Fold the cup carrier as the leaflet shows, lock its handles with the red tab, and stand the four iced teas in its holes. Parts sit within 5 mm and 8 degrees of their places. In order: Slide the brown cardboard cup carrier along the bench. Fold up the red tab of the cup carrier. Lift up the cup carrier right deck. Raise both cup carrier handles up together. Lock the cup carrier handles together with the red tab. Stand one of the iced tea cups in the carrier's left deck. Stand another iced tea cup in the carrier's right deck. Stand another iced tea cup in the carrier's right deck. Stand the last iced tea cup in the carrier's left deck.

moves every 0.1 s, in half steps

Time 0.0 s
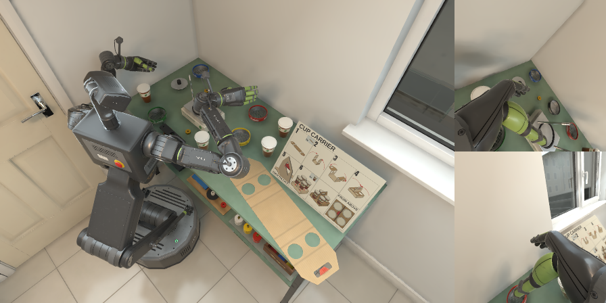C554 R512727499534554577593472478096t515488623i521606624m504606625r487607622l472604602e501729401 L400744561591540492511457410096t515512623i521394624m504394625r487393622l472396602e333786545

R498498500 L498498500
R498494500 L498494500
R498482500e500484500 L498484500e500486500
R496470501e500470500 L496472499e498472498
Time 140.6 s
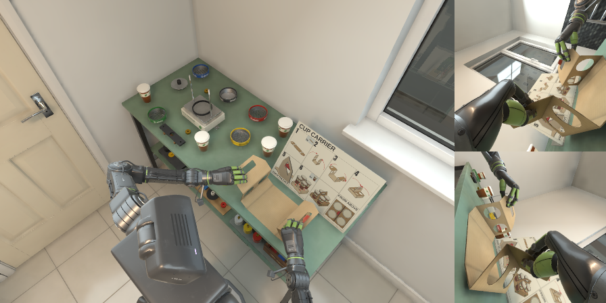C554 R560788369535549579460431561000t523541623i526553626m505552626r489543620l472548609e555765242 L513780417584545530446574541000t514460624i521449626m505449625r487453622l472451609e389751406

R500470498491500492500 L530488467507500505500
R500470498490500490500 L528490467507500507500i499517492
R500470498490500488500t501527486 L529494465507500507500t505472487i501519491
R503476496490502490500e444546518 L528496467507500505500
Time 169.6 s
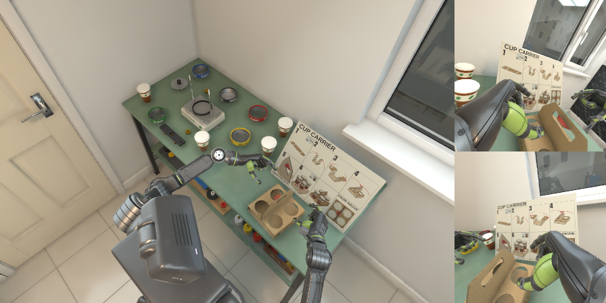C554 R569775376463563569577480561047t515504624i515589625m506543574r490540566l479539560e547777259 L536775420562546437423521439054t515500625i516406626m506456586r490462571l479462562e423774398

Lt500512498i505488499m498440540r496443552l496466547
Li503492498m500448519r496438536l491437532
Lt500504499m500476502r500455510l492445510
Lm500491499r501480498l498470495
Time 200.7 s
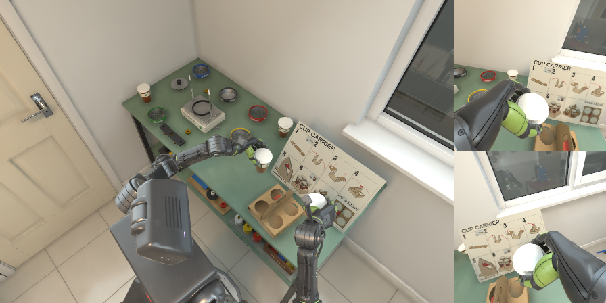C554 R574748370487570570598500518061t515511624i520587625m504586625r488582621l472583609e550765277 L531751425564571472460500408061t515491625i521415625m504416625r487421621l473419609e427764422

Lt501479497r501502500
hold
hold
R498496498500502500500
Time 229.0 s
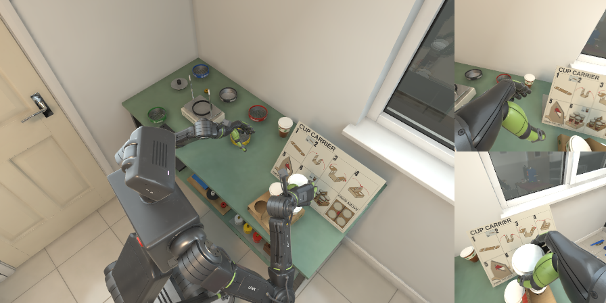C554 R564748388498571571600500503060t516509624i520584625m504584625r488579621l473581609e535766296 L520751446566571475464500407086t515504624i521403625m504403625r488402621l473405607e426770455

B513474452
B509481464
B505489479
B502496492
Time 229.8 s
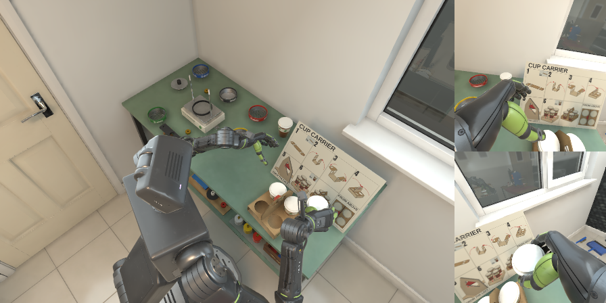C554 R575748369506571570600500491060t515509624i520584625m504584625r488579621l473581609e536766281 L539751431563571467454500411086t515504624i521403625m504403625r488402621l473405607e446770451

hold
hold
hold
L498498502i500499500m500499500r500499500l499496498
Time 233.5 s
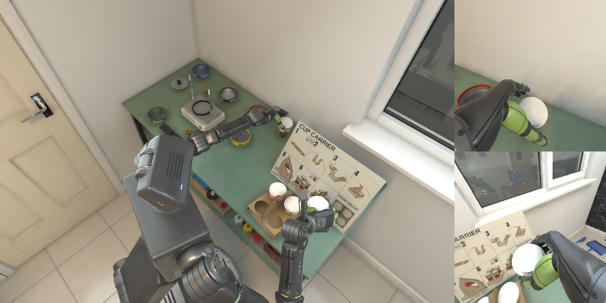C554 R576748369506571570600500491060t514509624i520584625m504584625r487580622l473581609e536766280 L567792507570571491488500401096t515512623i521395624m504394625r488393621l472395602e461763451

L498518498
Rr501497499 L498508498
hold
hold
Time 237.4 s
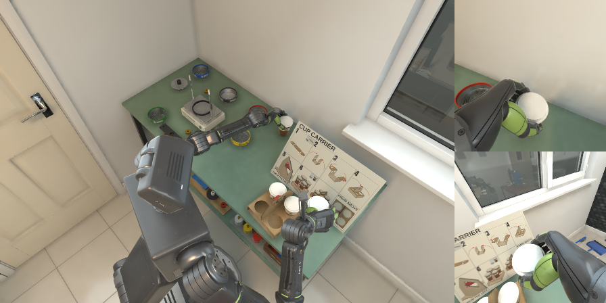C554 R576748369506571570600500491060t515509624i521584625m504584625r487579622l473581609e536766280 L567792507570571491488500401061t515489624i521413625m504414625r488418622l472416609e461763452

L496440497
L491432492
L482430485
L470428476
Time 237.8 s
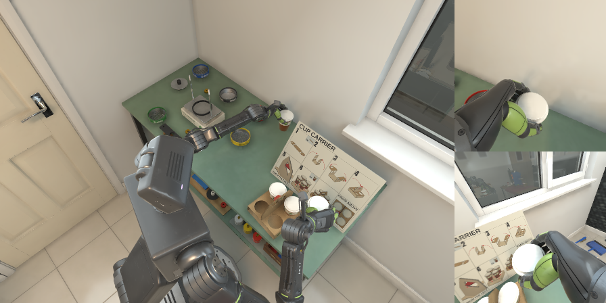C554 R576748369506571570600500491060t515509624i521584625m504584625r487579622l473581609e536766280 L565779506570571491488500401061t515489624i521413625m504414625r488418622l472416609e459761454

L461426471t503479497
L454430463500502500500e460498517
L453434457500504500500e460496517
L450446448500508500500e457500513
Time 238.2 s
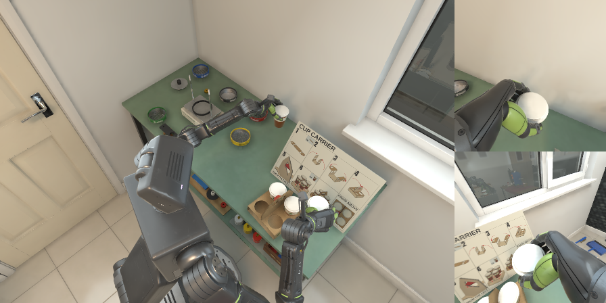C554 R575748369506571570600500491060t515509624i521584625m504584625r487579622l473581609e536766280 L557766500570571492488500401061t516489624i521413625m504414625r488418622l472416609e450761458

L448458440498512500500e454504510
L447470434498514500500e450506507
L446474429500514500500e450506505
L446476427500516502500e450502505
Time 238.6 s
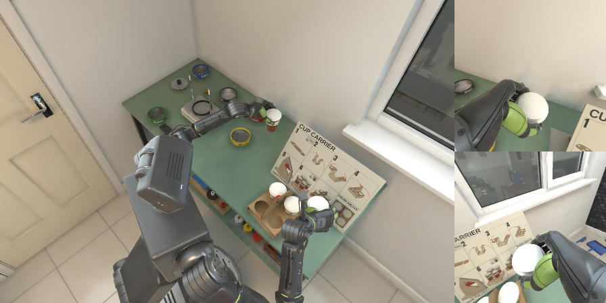C554 R575748369506571570600500491060t515509624i521584625m504584625r487579622l473581609e536766280 L544757485569570485479501402061t516489624i521413625m504414625r488418622l472416609e439763459

L448476428498516502500
L459480425498516500500
L471484422500518500500
L491488417500518500500
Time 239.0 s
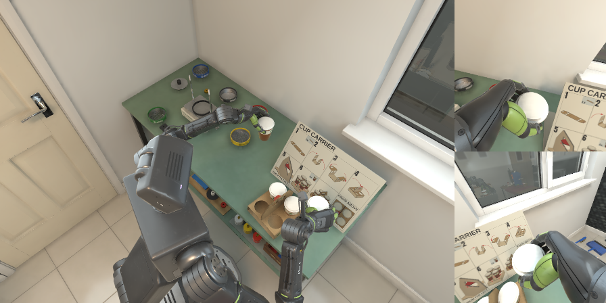C554 R575748369506571570600500491060t515509624i521584625m504584625r487579622l473581609e536766280 L535753468567571477467500406061t516489624i521413625m504414625r488418622l472416609e431763459

L508490412498516500500
L516492409498516500500
L516494411500516500500
L515494415500514500500e539508489
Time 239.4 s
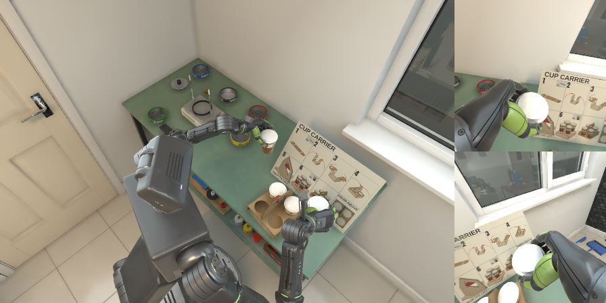C554 R576748369506571570600500491060t515509624i521584625m504584625r487579622l473581609e536766280 L538752449564570469456500410061t516489624i521413625m504414625r488418622l472416609e437766456

L514492421500514500500e539504489
L511494441500512500500e532504490
L507496463e522504492
L501496482500504500500
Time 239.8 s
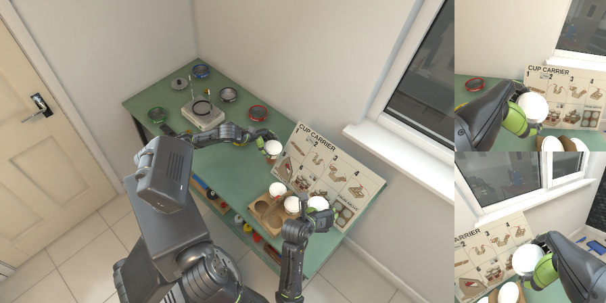C554 R576748369506571570600500491060t515509624i521584625m504584625r487579622l473581609e536766280 L541751436561571465450500414061t516489624i521413625m504414625r488418622l472416609e444768454

hold
hold
hold
hold
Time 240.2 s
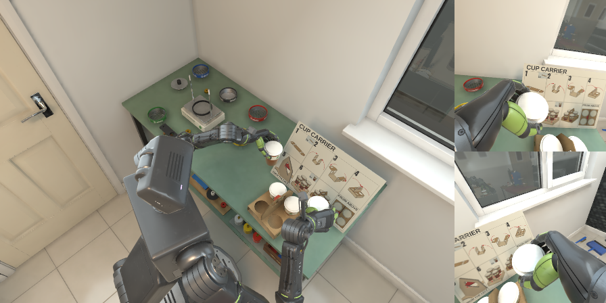C554 R575748369506571570600500491060t515509624i521584625m504584625r487579622l473581609e536766280 L541751435561571464449500414061t516489624i521413625m504414625r488418622l472416609e444767454

L498498498
Lt501480497m499507499
L496498499
hold
hold
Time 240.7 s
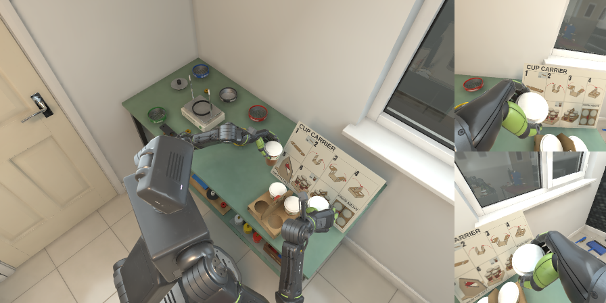C554 R576748369506571570600500491060t515509624i521584625m504584625r487579622l473581609e536766280 L541751435561571464449500414061t515489624i521413625m504415625r488418622l472416609e444767454

hold
B497497503
B489489511
B478479522
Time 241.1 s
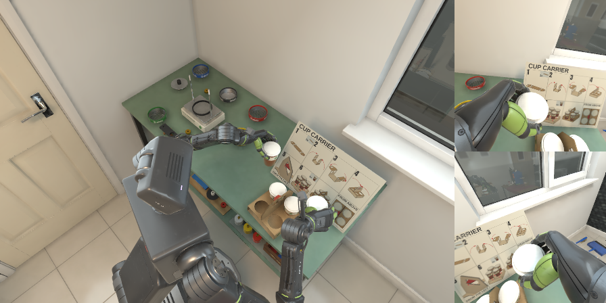C554 R574749369504571570600500494060t515509624i521584625m504584625r487579622l473581609e536766279 L538752435561571465451500413061t515489624i521413625m504415625r488418622l472416609e442767451

B469470531
B463463537
L497494491500498500500 B462462539
B465465536
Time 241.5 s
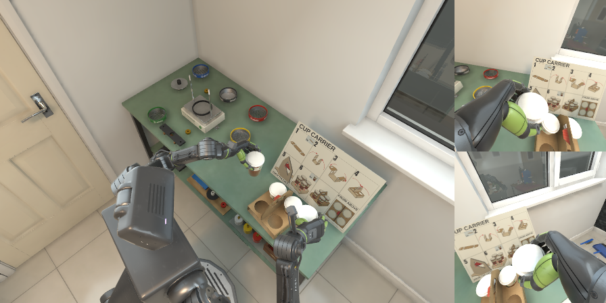C554 R563748359497571571600500505060t515509624i521584625m504584625r487579622l473581609e536766268 L520751420566570473461500408061t515489624i521413625m504415625r488418622l472416609e424768430

B471471530
B481481520
hold
hold
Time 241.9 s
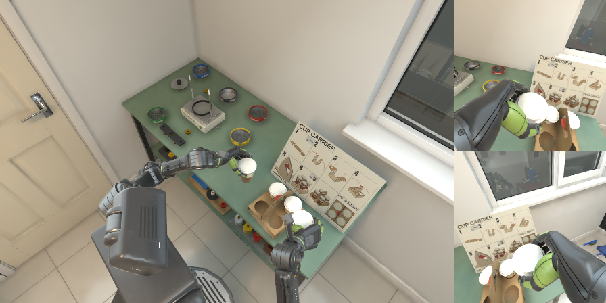C554 R560748356493571571600500509060t515509624i521584625m504584625r487579622l473581609e537766263 L514751415567571476466500406061t515489624i521413625m504415625r488418622l472416609e415768416

hold
hold
hold
hold
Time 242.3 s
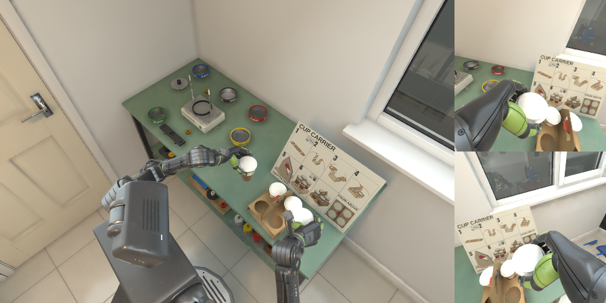C554 R560748357493571570600500509060t515509624i521584625m504584625r487579622l473581609e537766263 L514751416567570475466500406061t515489624i521413625m504415625r488418622l472416609e416768417

hold
hold
hold
Rt503521498i500488499m499493498
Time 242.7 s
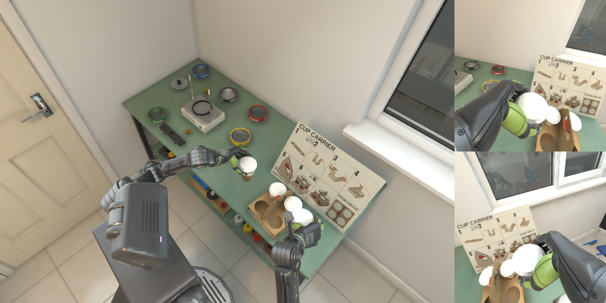C554 R560748357493571570600500509060t515509624i521584625m504584625r487579622l473581609e537766263 L514752416566571476466500406061t515489624i521413625m504415625r488418622l472416609e415768417

R496498499 L498498498
R493504505500498500500 L504502491500502500500
R489514516500494500500 L513512482500506500500
R482526531500490500500 L526524470500510500500
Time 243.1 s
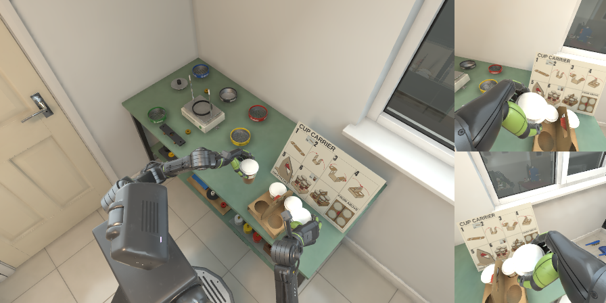C554 R559751360491571570599500512060t516509624i521584625m503584625r487579622l473581609e537767264 L517754413566571473463500407061t515489624i521413625m504415625r488418622l472416609e416768416

R474538544500488500500t500521498r500498500 L535534462500512500500
R468544551500488500500 L543538453500512498500
R466544553502488498500 L541538451502510498500
R465542549502492498500 L532540455
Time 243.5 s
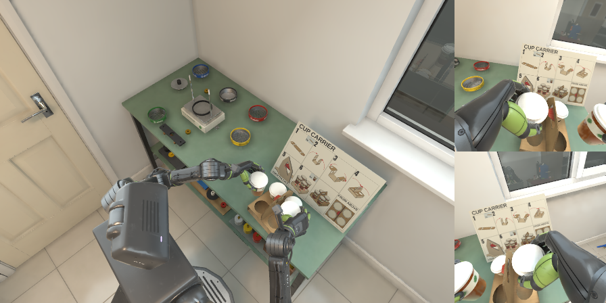C554 R552761371485571569598500521060t515509624i521584625m503584625r487579622l473581609e532771269 L526763403563571469455501410061t515489624i521413625m504415625r488418622l472416609e421773410

R466540543500496500500 L524542466500502500500
R474540530500498500500 L514542478e497514483
R483544517 L504544489
R488544508 L499540494
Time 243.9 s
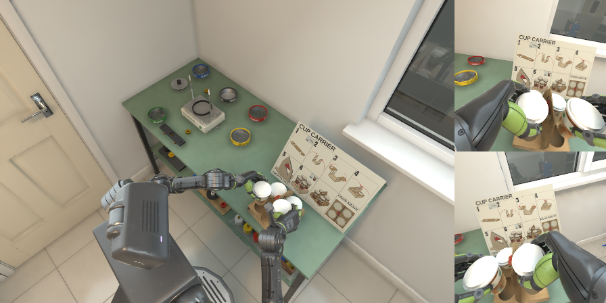C554 R547772378484571569597500523060t515509624i521584625m503584625r487579622l473581609e527776272 L529773399563571468455500411061t515489624i521413625m504415625r488418622l472416609e421777406

R495540503e486510487 L499532496
R498530502e492504488 L501518496
R498520500e495504493 L500508498
L498500500
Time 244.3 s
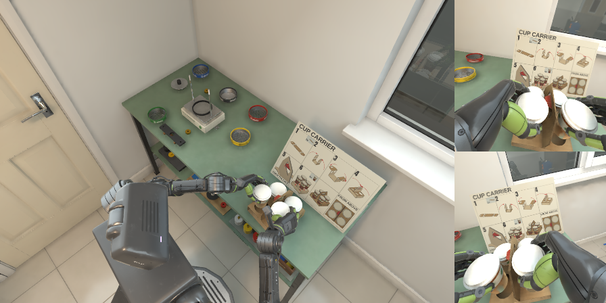C554 R547779378484571569597500523060t515509624i521584625m503584625r487579622l473581609e524778270 L530778399563571468455500411061t515489624i521413625m504415625r488418622l472416609e419778404

R498500498
hold
Rt500522498m501493499r501497500
hold
R499500496502500502500 L498500500498500498500
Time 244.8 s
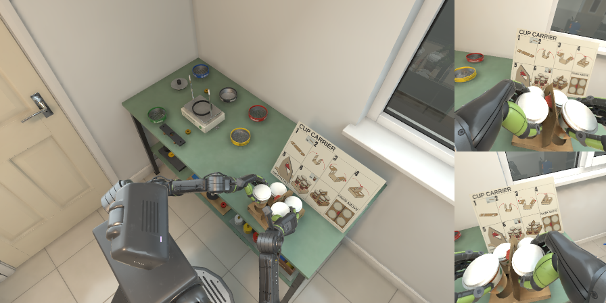C554 R547778378484571569597500523060t515509624i521584625m504584625r488579622l473581609e524778270 L529778399563571468455500411061t515489624i521413625m504415625r488418622l472416609e419778404

R499504494505500505500 L498504500495500495500
R499508494509500506500 L496508499491500494500
R499510492509500506500 L496510499491500494500
R499508492507500505500 L496510499493500495500m501506500r499501500
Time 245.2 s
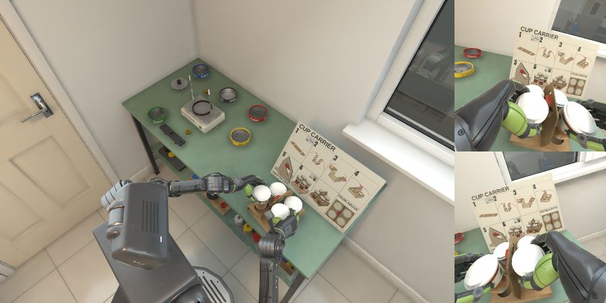C554 R547781377481566572597503523060t514509624i521584625m504584625r488579622l473581609e522779266 L529780399566566465455497411061t515489624i521413625m504415625r488418622l472416609e416779403

R499506494507500505500 L498506500495500495500
L498502500497500495500
hold
L498496500500500500500
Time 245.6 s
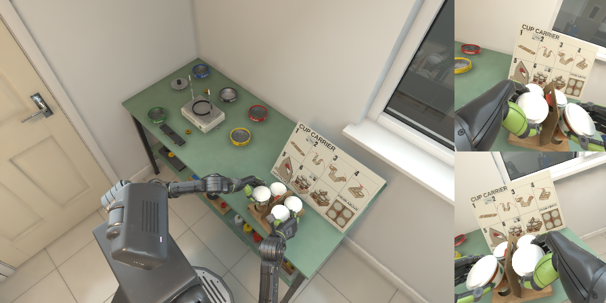C554 R547782377480564574597504523060t514509624i521584625m504584625r488579622l473581609e521780264 L529781399568563463455496411061t515489624i521413625m505414626r487418622l472416609e414780402

hold
R498498500
R498502500 L498502498
R498506500 L498506498
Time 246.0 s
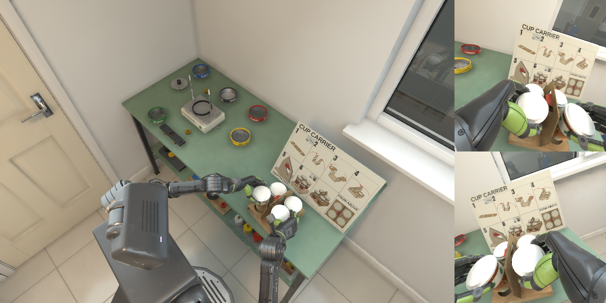C554 R547782377480564574597504523060t514509624i521584625m504584625r488579622l473581609e521780265 L529781399568564463455496411061t515489624i521413625m505414626r487418622l472416609e414780402

R498508500 L498508498
R496508499 L498508498
R496508499 L498508498
R498508500 L498508498
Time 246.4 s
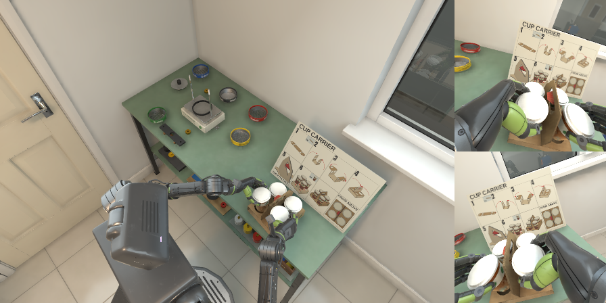C554 R547785377480564574597504523060t514509624i521584625m504584625r488579622l473581609e520780264 L529784399568564463455496411061t515489624i521413625m505414626r487418622l472416609e413781401

R498508500 L498508498
R498508500 L498508498
R498506500 L498508498
R498508498 L498508498
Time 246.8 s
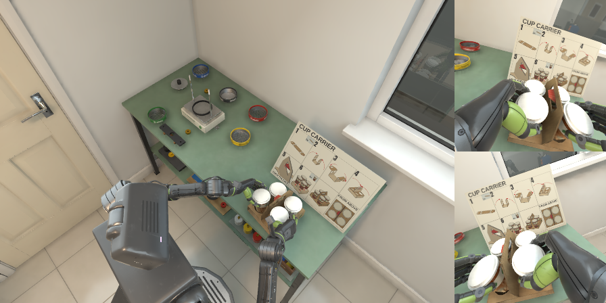C554 R547787377480564574597504523060t514509624i521584625m504584625r488579622l473581609e519781264 L530786399568564463455496411061t515489624i521413625m505414626r487418622l472416609e413781400

R498508500 L498508498
R496508499498500498500 L498508498502500500500
R496506501 L501506496504500503500
R496506501496500497500 L501506496504500503500
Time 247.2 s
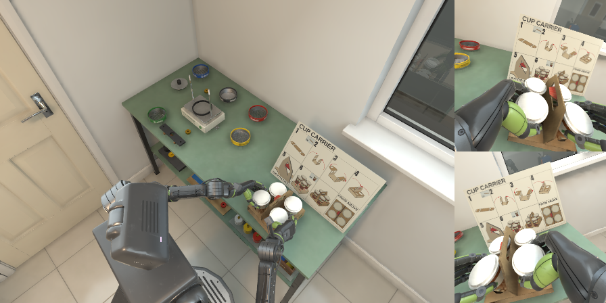C554 R546790377480565574597504523060t514509624i521584625m504584625r488579622l473581609e518781264 L530789398567565464455496411061t515489624i521413625m505414626r487418622l472416609e413782399

R495506503494500497500t502522498r500497499 L501506496504500503500
R495506503495500495500 L501508496506500503500
R496506501495500495500 L501506494506500503500e508498503
R496506501495500495500 L501506494505500505500
